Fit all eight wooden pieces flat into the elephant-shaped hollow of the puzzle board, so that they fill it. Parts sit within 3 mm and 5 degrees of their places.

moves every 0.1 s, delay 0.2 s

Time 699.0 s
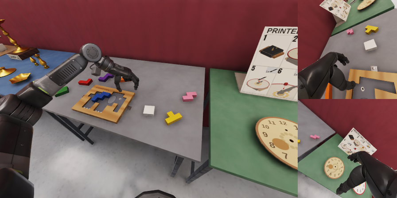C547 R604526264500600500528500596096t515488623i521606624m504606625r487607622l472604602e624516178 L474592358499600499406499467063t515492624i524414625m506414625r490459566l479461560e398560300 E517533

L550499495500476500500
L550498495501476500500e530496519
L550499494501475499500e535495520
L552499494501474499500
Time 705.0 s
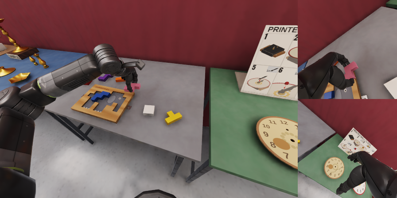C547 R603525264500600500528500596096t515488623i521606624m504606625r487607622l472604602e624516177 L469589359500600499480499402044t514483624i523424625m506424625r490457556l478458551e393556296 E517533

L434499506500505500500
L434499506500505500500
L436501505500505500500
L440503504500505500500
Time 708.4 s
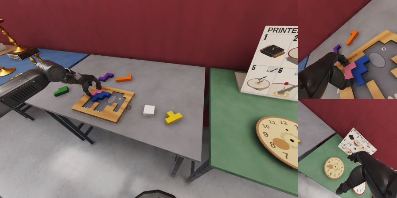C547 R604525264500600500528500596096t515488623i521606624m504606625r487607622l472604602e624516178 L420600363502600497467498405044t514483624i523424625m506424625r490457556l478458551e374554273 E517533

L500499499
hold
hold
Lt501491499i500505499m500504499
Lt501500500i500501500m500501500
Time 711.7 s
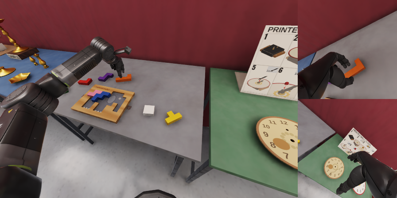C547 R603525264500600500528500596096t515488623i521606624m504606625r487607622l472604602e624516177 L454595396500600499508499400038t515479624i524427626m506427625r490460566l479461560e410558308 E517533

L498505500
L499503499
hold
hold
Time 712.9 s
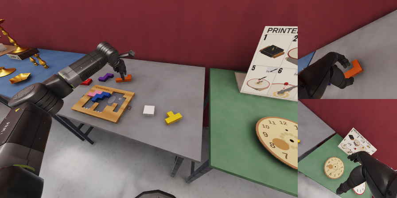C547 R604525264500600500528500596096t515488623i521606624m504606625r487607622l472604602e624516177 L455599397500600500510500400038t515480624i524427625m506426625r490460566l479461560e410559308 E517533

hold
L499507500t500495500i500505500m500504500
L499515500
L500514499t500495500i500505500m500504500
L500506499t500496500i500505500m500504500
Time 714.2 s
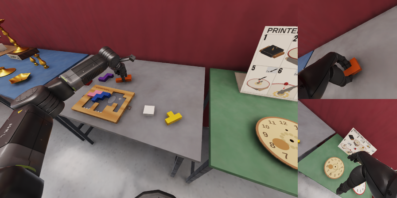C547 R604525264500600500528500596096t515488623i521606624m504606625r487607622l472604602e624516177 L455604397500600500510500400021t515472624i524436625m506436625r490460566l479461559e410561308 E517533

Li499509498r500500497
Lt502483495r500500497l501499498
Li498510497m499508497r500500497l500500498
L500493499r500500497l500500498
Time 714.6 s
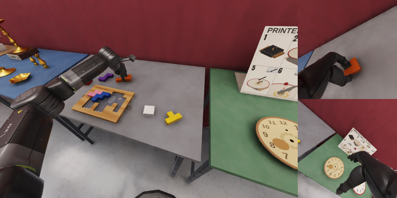C547 R604525264500600500528500596096t515488623i521606624m504606625r487607622l472604602e624516177 L455604397500600500510500400019t515470624i524437626m506436625r490460562l479460556e410561308 E517533

L500484499
L497472492500502500500m500507497r500499497l500499498
L493464480500507500500
L487465465500510500500
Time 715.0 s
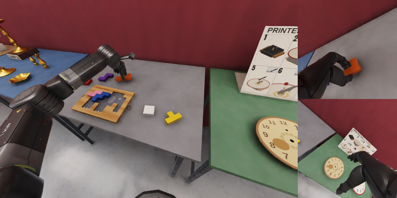C547 R604525264500600500528500596096t515488623i521606624m504606625r487607622l472604602e624516177 L455599396500600500509500400019t515471624i524437626m506436625r491460558l479460553e410559308 E517533

L483477453500511500500r499499499l500499498
L481490446499512500500e455494467
L480498443498512500500
L480500442498512499500r500498499
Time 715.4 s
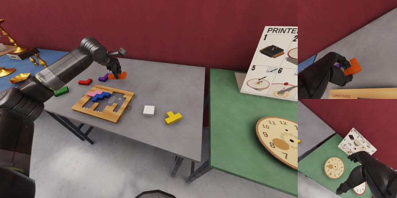C547 R604525264500600500528500596096t515488623i521606624m504606625r487607622l472604602e624516178 L449589380500600501494501400019t515471624i524437626m506436625r490459557l478459551e394556298 E517533

L481500443499512499500
L482502446499512499500
L483505450499511500500
L487509462499508500500
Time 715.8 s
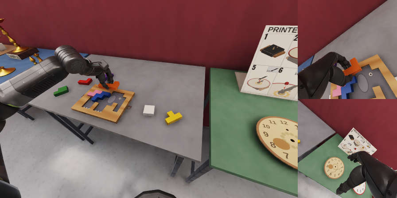C547 R603525264500600500528500596096t515488623i521606624m504606625r487607622l472604602e624516178 L441589357500600500478500402019t515471624i524437626m506436625r490457556l478458551e379554280 E517533

L492511476499506500500
L497511489
L499509496
L500507499
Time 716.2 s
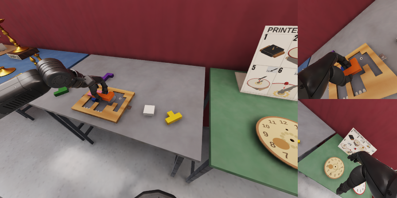C547 R604525264500600500528500596096t515488623i521606624m504606625r487607622l472604602e624516178 L438593347500600499470499405019t515471624i524437626m506436625r490457556l478458551e373552270 E517533

L500504499
hold
hold
L500499500
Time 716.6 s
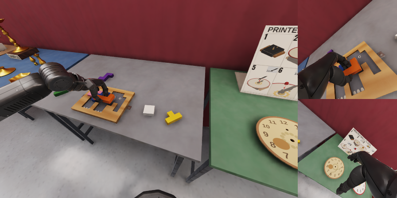C547 R604525264500600500528500596096t515488623i521606624m504606625r487607622l472604602e624516178 L438595346500600499470499405019t515471624i524437626m506436625r490457556l478458551e373552269 E517533

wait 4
L500499499500501499500
L499500499500501497500
L499502500500501497500
L499504500
L500505500
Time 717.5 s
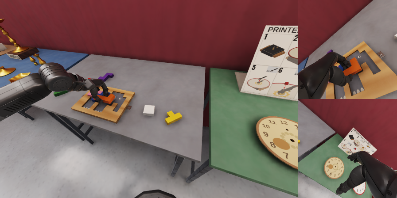C547 R604525264500600500528500596096t515488623i521606624m504606625r487607622l472604602e624516178 L438595346502600499469500405019t515471624i524437626m506436625r490457556l478458551e372552268 E517533

L500505500
L500505500
L500505500
L500505500
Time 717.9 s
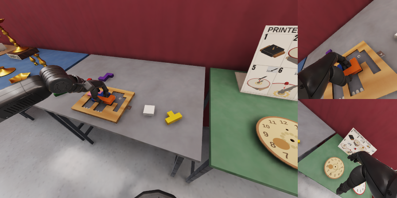C547 R604525264500600500528500596096t515488623i521606624m504606625r487607622l472604602e624516178 L437598347503600499468500405019t515471624i524437626m506436625r490457556l478458551e372552268 E517533

L500505500
L499505499
L499503499
L500501499
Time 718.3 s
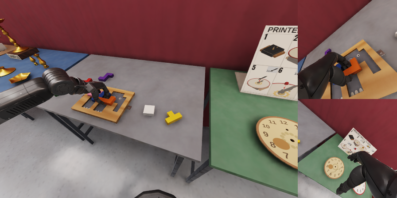C547 R604525264500600500528500596096t515488623i521606624m504606625r487607622l472604602e624516178 L437600347503600499468500405019t515471624i524437626m506436625r490457556l478458551e372552268 E517533

hold
hold
hold
hold
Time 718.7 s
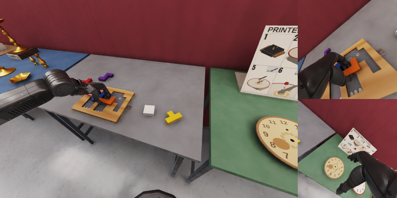C547 R604525264500600500528500596096t515488623i521606624m504606625r487607622l472604602e624516178 L437601347503600499468500405019t515471624i524437626m506436625r490457556l478458551e372552268 E517533

Lt502486496i499508498m500506498
Lt501495499i500503499m500502499
Lt500501500i500499500m500499500
Lt500501500i500499500m500499500
Lt500502500i500498500m500498500
Lt500502500i500498500m500498500
Lt500504500i500495500m500495500r500501501l500500501
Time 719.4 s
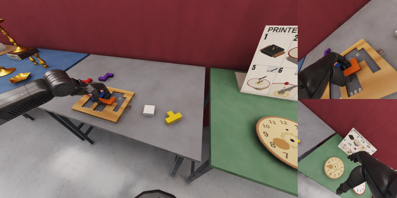C547 R604525264500600500528500596096t515488623i521606624m504606625r487607622l472604602e624516178 L437601347503600499468500405023t515473625i524435626m506434625r490457556l478458551e372552268 E517533

Lr500502504l500501503
Ll501503504
Lm500496501r500501506l501502505
Lm500496501l500501503
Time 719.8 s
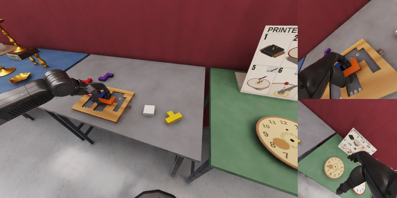C547 R604525264500600500528500596096t515488623i521606624m504606625r487607622l472604602e624516178 L437601347503600499469500405031t515476625i524430626m506431625r490459559l478460554e372552268 E517533

Lm500496501r500501504l500500502
Lm500495501r500500502l500500502
Lr500500502
Lm500495501r500500502l501500502
hold
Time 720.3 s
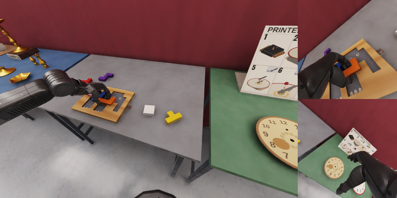C547 R604525264500600500528500596096t515488623i521606624m504606625r487607622l472604602e624516178 L437601347503600499469500405032t515477625i524430626m506430625r490460565l479461558e372552268 E517533

hold
hold
Lm500495501
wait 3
L500500500500500500500m500495501
hold
L500500500
hold
Lm500498501
hold
Lm500499500
hold
Lm501500500
L500500500
hold
hold
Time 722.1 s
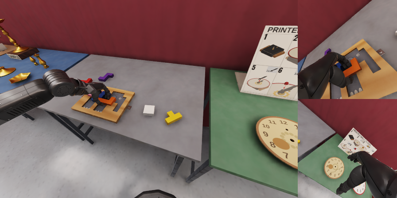C547 R604525264500600500528500596096t515488623i521606624m504606625r487607622l472604602e624516178 L437601347503600499469500405033t515477625i524430626m506427626r490460566l479461559e372552268 E517533

Lm499500500
Lm499501500
hold
hold
L500499500t500501500
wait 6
Lm501500500
Lm501500499
L500499499
hold
hold
Lm499501501
L500493501t500502500i500497500m499499501
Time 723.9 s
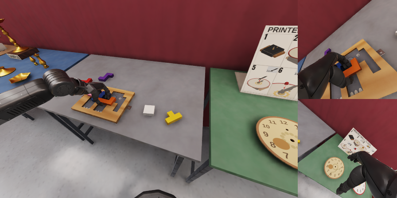C547 R604525264500600500528500596096t515488623i521606624m504606625r487607622l472604602e624516178 L437600347503600499469500405034t515477625i524430626m507428625r490460566l479461559e372552268 E517533

L499482502
L498476516
L495478537m500499500
L494486554500500501500e519505535
L493493561
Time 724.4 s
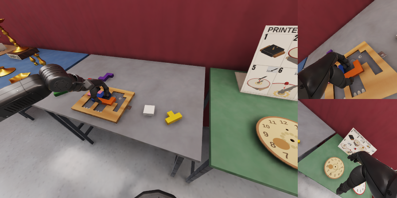C547 R604525264500600500528500596096t515488623i521606624m504606625r487607622l472604602e624516178 L437594351503600499469500405037t514479625i524427626m506427626r490460566l479461559e374553273 E517533

L492496563
L492499563501500501500
L492499562
L492500562501499502500
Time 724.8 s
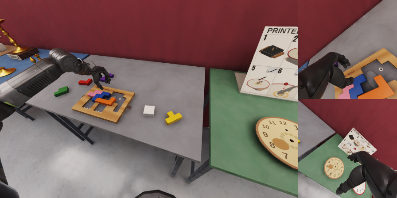C547 R604526264500600500528500596096t515488623i521606624m504606625r487607622l472604602e624516178 L434592375503600498468499405038t514479625i524427626m506427626r490460566l479461559e386556289 E517533

L492500558
L493503551
L494506541502500501500
L496509527
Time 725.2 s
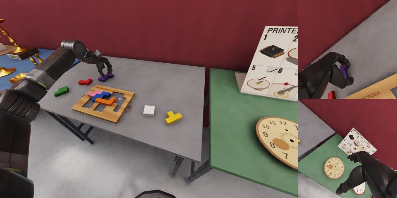C547 R604525264500600500528500596096t515488623i521606624m504606625r487607622l472604602e624516177 L431592399501600498469498405038t514479625i524427626m506427626r490460566l479461559e404556305 E517533

L498510514
L498509505
L499507501
L499504500
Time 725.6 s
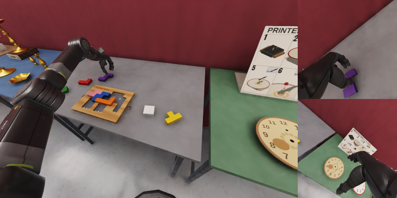C547 R603525264500600500528500596096t515488623i521606624m504606625r487607622l472604602e624516177 L429596409501600499468499405038t514479625i524427626m506427626r490460566l479461559e414556310 E517533

L500502500
hold
hold
hold
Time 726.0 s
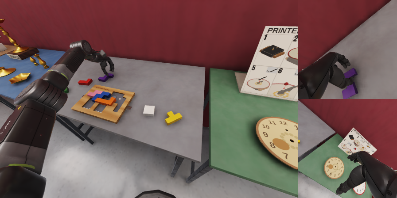C547 R604525264500600500528500596096t515488623i521606624m504606625r487607622l472604602e624516177 L429598410501600499469500405038t514479625i524427626m506427626r490460566l479461559e415556311 E517533

L500507499t501495500i500507500m500505500
L500514499t501494500
L500513499i500508500m500506500
L500506499t500495500i500508500m500506500
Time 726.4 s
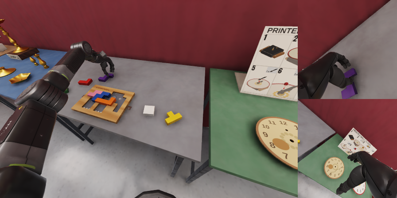C547 R604525264500600500528500596096t515488623i521606624m504606625r487607622l472604602e624516177 L429601410500600500469500405029t515475625i524432626m506430626r490460566l479461559e415558311 E517533

Lt500496500i500507500m500506500
Lt499500500i500503499m500506500
Lt500498500i499504499m500501500
Lt501491498i499507498m500503498r500500499
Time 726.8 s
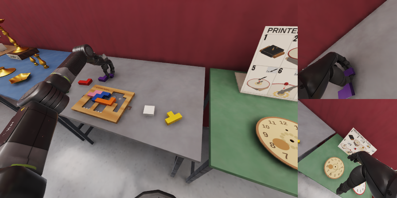C547 R604525264500600500528500596096t515488623i521606624m504606625r487607622l472604602e624516177 L429603410501600500469500405022t515474625i524438626m506437626r490460566l479461559e415559310 E517533

Lt502483495i498509497m500505497r500500497l500500498
Lt502479494i498511497m500507497
Lt502481494r500500497l501500497
Lr500500497
Li498511496r500500497l501499497
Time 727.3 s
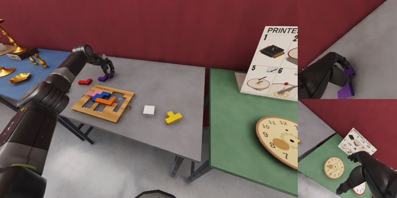C547 R604525264500600500528500596096t515488623i521606624m504606625r487607622l472604602e624516177 L429603410501600500469500405019t515472624i524439626m506437625r490460563l479461557e415559310 E517533

Lm499508497r500500497
hold
L500491498r500499497l500500498
L501478497e495488499
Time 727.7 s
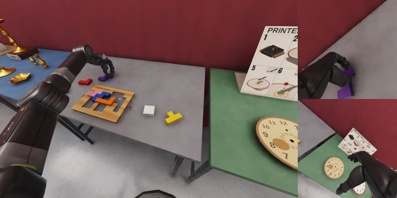C547 R604525264500600500528500596096t515488623i521606624m504606625r487607622l472604602e624516177 L429603410501600500469500405019t514472624i524439626m506437625r490460560l479460554e415559310 E517533

L504468490501499500500
L510468478m500507497r499499498l500499499
L515473465500499500500
L520482454
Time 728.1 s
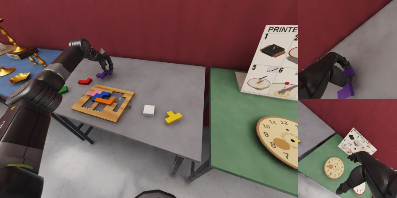C547 R603525264500600500528500596096t515488623i521606624m504606625r487607622l472604602e624516177 L431593406500600500470500405019t514472624i524439626m506437625r490459557l479460552e408555307 E517533

L523491445499499500500r500498499l500499499
L526497440
L528499437499499499500
L528502439499498499500
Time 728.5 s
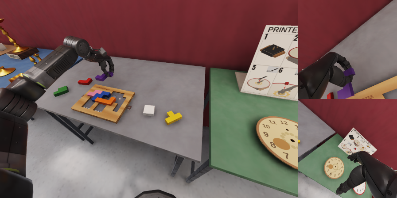C547 R603525264500600500528500596096t515488623i521606624m504606625r487607622l472604602e624516177 L440588386500600501471501404019t514472624i524439626m506437625r490457556l478458551e393555296 E517533

L524505446
L517509462e489498488
L510511477
L505510489
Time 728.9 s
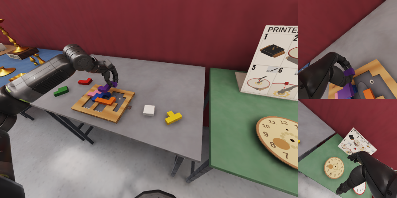C547 R604525264500600500528500596096t515488623i521606624m504606625r487607622l472604602e624516178 L449591365501600501473501404019t514472624i524439626m506437625r490457556l478458551e385555289 E517533

L502508495
L500505499
L500502499
hold
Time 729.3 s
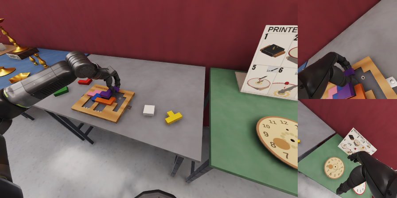C547 R604525264500600500528500596096t515488623i521606624m504606625r487607622l472604602e624516178 L451594362501600500473500404019t514472624i524439626m506437625r490457556l478458551e384555287 E517533

L500499499
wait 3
L500499499
L500500498502501500500
L500502498
L500504499
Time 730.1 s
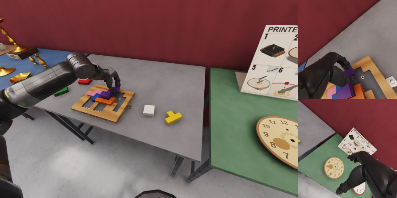C547 R604525264500600500528500596096t515488623i521606624m504606625r487607622l472604602e624516178 L451595362501600500472500404019t514472624i524439626m506437625r490457556l478458551e384555287 E517533

L500505499
L500505499
L499505498
L499505499t504482495
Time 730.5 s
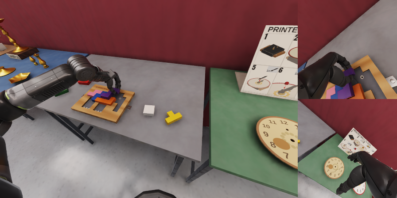C547 R604525264500600500528500596096t515488623i521606624m504606625r487607622l472604602e624516178 L451597362501600501472501404019t514472624i524439626m506437625r490457556l478458551e383556287 E517533

L500505499
L500504500
L500503499
hold
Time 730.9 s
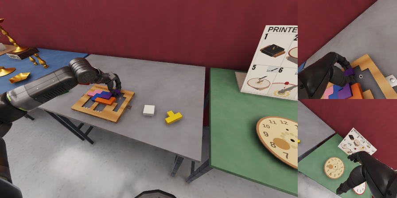C547 R604525264500600500528500596096t515488623i521606624m504606625r487607622l472604602e624516178 L451599362501600501472501404019t515472624i524439626m506438625r490457556l478458551e383557286 E517533

L500500499
hold
hold
hold
Lt502489497i499506498m500504498
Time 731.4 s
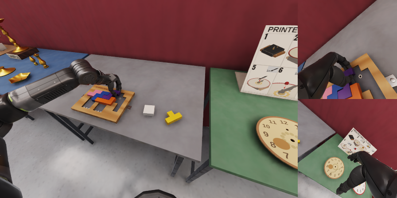C547 R604525264500600500528500596096t515488623i521606624m504606625r487607622l472604602e624516178 L451600362501600501472501404019t515472624i524439626m506438625r490457556l478458551e383557286 E517533

Lt500498500i500501500m500501500
Lt500501500i500499500m500499500
Lt500501500i500499500m500499500
Lt500501500i500498500m500498500
Lt500502500i500497500m500497500
Lt500505500i500492500m500495500r500502502l500501502
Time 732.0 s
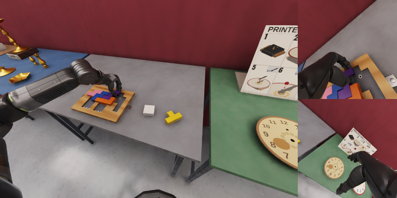C547 R604525264500600500528500596096t515488623i521606624m504606625r487607622l472604602e624516178 L451600362501600501472501404023t515475625i524437626m506436625r490457556l478458551e383557286 E517533

Lt500503500r500501504l500501503
Lt501500500i500496499m500497500r500503504l501502506
Lt500498500r500501505l500500504
Lr500500504l500500502
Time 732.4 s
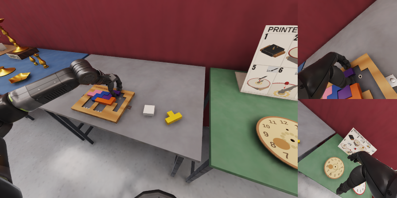C547 R604525264500600500528500596096t515488623i521606624m504606625r487607622l472604602e624516178 L451600362501600501472501404033t515478625i524429626m506431625r490458559l478460553e383557286 E517533

Lr500500504l500500502
Li500501500r500500502
Lr500500502
Lr500500502l500500501
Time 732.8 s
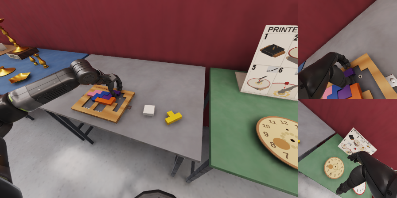C547 R604525264500600500528500596096t515488623i521606624m504606625r487607622l472604602e624516178 L451600362501600501472501404032t515476625i524429625m506430625r490459564l478460557e383557286 E517533

Lt500501500i500499500m500499500
L501490498500499500500t500507500i500493500m500493500
L505478496500497500500t500512500i500488500m500488500l501500501
L521474487500493500500t500514500i500486500m500486500
L540479476500488500500l501501501
